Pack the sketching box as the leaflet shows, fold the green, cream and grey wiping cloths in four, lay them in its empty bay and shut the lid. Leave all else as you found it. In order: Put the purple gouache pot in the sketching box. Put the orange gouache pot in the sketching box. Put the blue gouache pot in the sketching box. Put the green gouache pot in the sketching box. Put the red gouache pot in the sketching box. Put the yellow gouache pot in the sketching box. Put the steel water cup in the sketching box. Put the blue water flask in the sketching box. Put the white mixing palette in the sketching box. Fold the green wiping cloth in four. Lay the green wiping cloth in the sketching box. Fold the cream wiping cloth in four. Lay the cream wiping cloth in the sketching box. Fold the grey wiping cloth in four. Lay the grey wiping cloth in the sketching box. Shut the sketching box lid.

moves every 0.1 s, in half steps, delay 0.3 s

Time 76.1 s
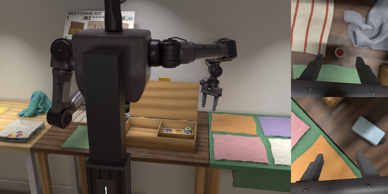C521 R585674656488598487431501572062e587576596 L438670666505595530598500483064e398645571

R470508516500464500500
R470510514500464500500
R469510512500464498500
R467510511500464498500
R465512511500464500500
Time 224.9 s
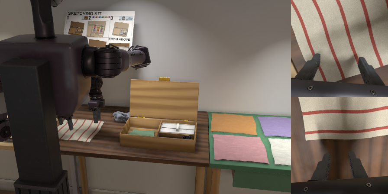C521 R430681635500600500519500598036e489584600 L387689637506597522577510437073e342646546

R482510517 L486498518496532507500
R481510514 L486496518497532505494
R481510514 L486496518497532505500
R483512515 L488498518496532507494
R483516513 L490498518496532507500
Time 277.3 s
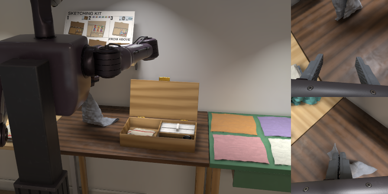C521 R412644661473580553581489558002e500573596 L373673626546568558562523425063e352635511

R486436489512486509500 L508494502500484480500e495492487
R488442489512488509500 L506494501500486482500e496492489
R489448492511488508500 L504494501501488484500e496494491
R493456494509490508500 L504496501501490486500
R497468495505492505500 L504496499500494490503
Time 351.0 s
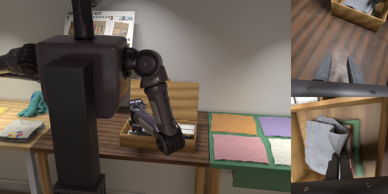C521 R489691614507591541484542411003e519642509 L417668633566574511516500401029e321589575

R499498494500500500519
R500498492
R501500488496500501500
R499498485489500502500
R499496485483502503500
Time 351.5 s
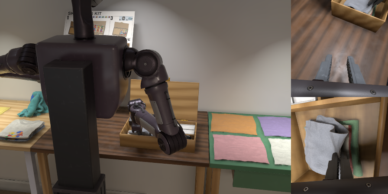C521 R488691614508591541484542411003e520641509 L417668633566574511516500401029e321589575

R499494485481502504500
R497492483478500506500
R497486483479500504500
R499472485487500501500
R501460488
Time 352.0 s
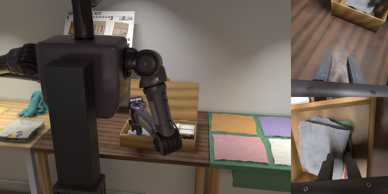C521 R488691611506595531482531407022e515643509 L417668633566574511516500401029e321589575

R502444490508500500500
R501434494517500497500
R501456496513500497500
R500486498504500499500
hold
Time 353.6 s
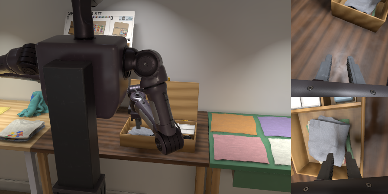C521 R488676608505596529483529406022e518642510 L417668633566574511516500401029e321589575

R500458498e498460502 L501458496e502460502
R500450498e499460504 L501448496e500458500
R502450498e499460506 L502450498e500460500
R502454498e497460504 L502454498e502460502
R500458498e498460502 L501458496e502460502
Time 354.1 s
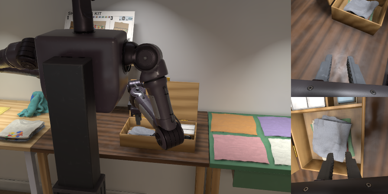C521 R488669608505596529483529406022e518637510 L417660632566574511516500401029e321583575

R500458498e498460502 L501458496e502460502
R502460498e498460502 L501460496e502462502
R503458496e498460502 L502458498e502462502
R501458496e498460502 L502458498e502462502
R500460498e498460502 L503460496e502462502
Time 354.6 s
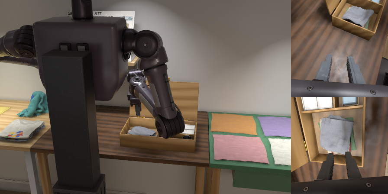C521 R488656608505596529483529406022e518625511 L417648633566574511516500401029e321571575

R502468498e496460499 L501466496e504464503
R502482498e496470497 L500480498e503476505
hold
hold
hold
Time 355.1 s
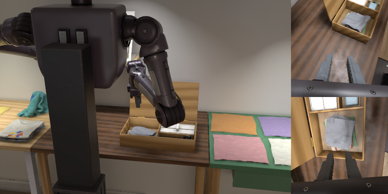C521 R488646608505596529483529406022e518614510 L417638633566574511516500401029e321560575

hold
hold
R512486509502500500500
R524472521504500499503
R535460536506500499500
R545454546509500498504
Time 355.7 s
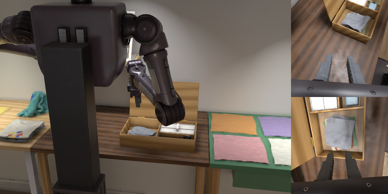C521 R488646608505596529483529406022e518612510 L417638633566574511516500401029e321559575

R547454551509500498500
R548454555509500498500
R547456557511500498500
R547460557511500498500
R547462557506500499503
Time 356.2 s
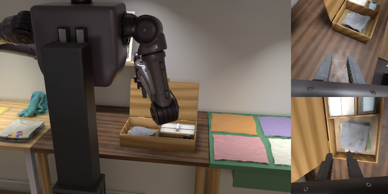C521 R497636619507594534483535408026e512615517 L417638633566574511516500401029e321559575

R549462557504500499500
R549464557
R549466559504500499500
R544472562
R539480566
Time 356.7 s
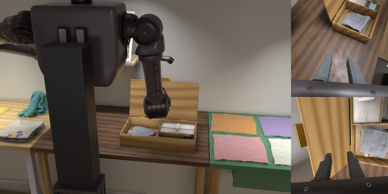C521 R510625635507591541484541410029e506616532 L417638633566574511516500401029e321559575

R532492562
R523504554498502502500
R516510540
R510510529498500500500
R505506513
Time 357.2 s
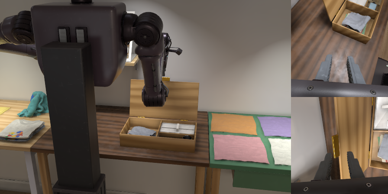C521 R521619654508590542484543411029e505611551 L417638633566574511516500401029e321559575

hold
hold
hold
hold
R503506496
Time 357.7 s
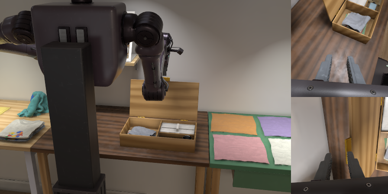C521 R523622661508591540484541410029e505608557 L417638633566574511516500401029e321558575

R501516496498500502500
R499526494498502502500
R499530494498502502500
R501528494
R501524494498502500500
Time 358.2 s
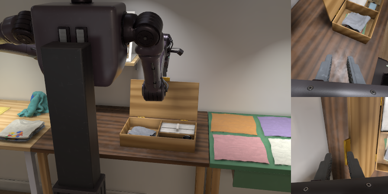C521 R523623661507592539483540410029e505609557 L417638633566574511516500401029e321558575

R499520494
R501514496498500500500
hold
hold
hold
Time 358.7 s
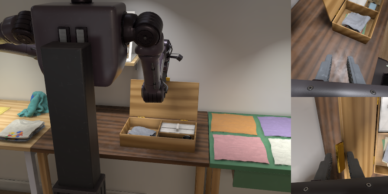C521 R523631660508592537482538409029e504610555 L417638633566574511516500401029e321558575

R499496487
R497492477
R497490467
R496490460
R495492458
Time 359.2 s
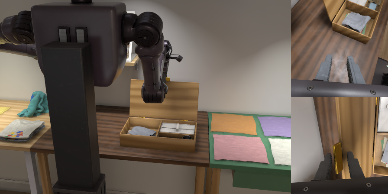C521 R522631659508593537482538409029e504610554 L417638633566574511516500401029e321558575

R495494458
R495496458
R495498458
R493500456
R493502456502500500500
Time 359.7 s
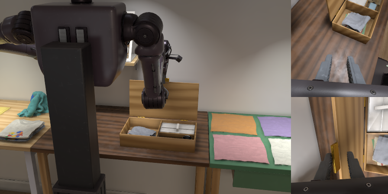C521 R521629648508593537482538409029e505613546 L417638633566574511516500401029e321558575

R495502458
R497502458502500500500
R495504458502500500500
R495506458504500499500e489504457
R494508460504500499500
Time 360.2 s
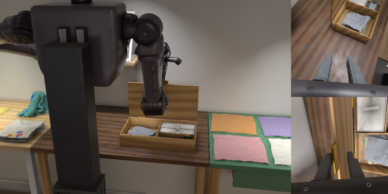C521 R519629637508592538482539410029e504615535 L417638633566574511516500401029e321559575

R494510462504500499500
R495512464504500499500
R496510469
R499508477502500500500
R499506484502500500500
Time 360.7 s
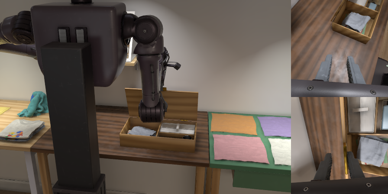C521 R517632627509591541482542411029e502616522 L417637633566574511516500401029e321559575

R500504490
hold
hold
hold
R500504490502500498500
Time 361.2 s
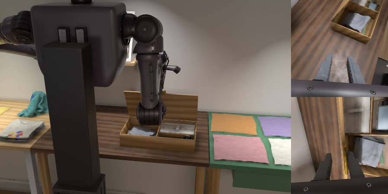C521 R516634622509590543482544412029e500616514 L417638633566574511516500401029e321559575

R498508479506500499500
R496514471508500500500
R495518464508500500500
R496520462509500498500
R495522466509500498500
R497524467509500498500
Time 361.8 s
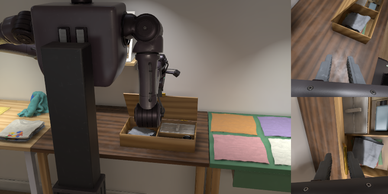C521 R515636619509588546483547413029e498615508 L417638633566574511516500401029e321559575

R497526467509500498500
R496526469511500498500e467474452
R496528471511500498500e466472456
R496528471510500500500e469472461
R498530471508500500500e477472464
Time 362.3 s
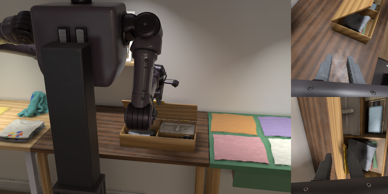C521 R513642609511584553484554417029e491609492 L417638633566574511516500401029e321559575

R498532473509500498500e484474468
R497532475511500498500
R499534477511500498500
R499534477511500498500
R498536479511500498500
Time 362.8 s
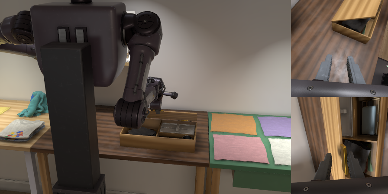C521 R512651601512578561485562423029e483601481 L417638633566574511516500401029e321559575

R498536481511500498500
R497536483509500498500
R499538484509500498500
R499538485511500498500
R499538485509500498500
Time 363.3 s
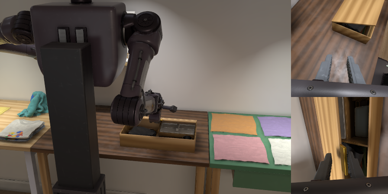C521 R511660597514572568486569429029e482596475 L417638633566574511516500401029e321559575

R501538486508500500500
R500538490508500500500
R502534492509500498500
R501530494
R501524496504500499500
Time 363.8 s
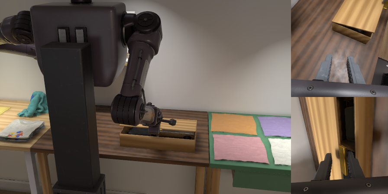C521 R510671593515566574487575435029e482595474 L417638633566574511516500401029e321559575

R500516498
R500512498502500500500
R500512498502500500500
R500510498502500500500
R500510498
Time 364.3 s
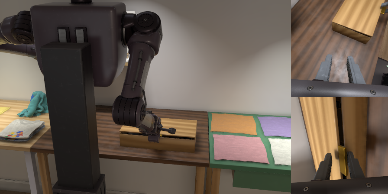C521 R510679592516562577488579439029e482596476 L417638633566574511516500401029e321559575

R500510498502500500500
R502508498
R503506496
hold
hold
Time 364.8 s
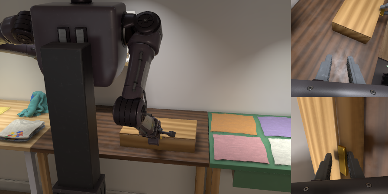C521 R510682592516560578488580441029e483598477 L417638633566574511516500401029e321559575

R500500498
hold
hold
R500500498
hold
R500500498
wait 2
R500492490 L503498496500500500511
R498486479 L503498496500500500520
R494480468
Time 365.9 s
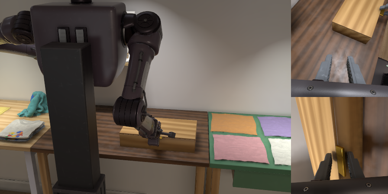C521 R510683592516560578488580441029e483598477 L417638633566574511516500401029e321559575

R493474464500500500510 L501498496500500500528
R496466471498500500500e500472471
R500462482496500501523 L500500498500500500510
R502458488494500501500
R504456493494500501521 L502498498502500500508
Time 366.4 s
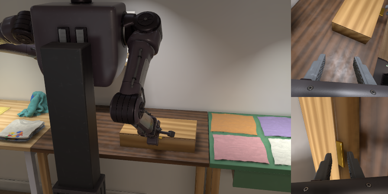C521 R509679586516561578488579441029e481593472 L417637633566574511516500401054e321559575

R505456497494500501500 L502498498
R508456502496500501513 L502498498500500500509
R511456504496500501500
R513458507494500501513 L502498498500500500508
R514460511496500501500
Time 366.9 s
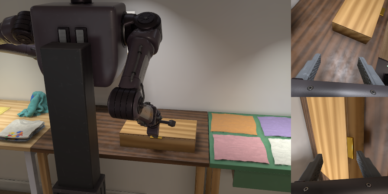C521 R509666584515565574487576436072e481586467 L417638633566574511516501401079e321559575

R515462515496500501509 L501498496500500500508
R517466516496500501500
R515472515498500502504 L501498496500500500508
R512480511498500502500
R511484508 L502500498
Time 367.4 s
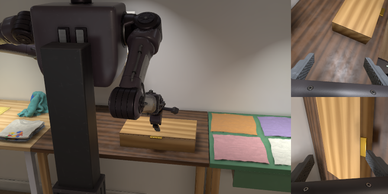C521 R512655587515569571487572432101e482586466 L417637633566574511516500401097e321559575

hold
hold
hold
hold
hold
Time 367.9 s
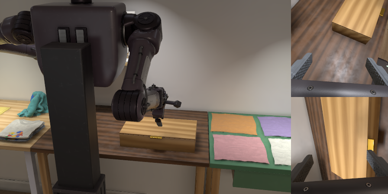C521 R515651590514571569486571431105e483588468 L417638633566574511516500401105e321559575

hold
hold
hold
hold
hold
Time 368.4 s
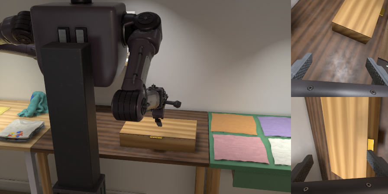C521 R515651590514570570486571431105e483588468 L417638633566574511516500401105e321559575

hold
hold
hold
hold
hold
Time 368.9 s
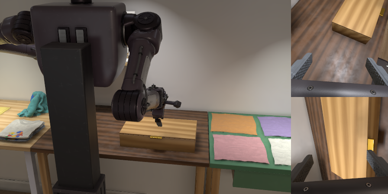C521 R515651590514570570486571431105e483588468 L417638633566574511516500401105e321559575

done
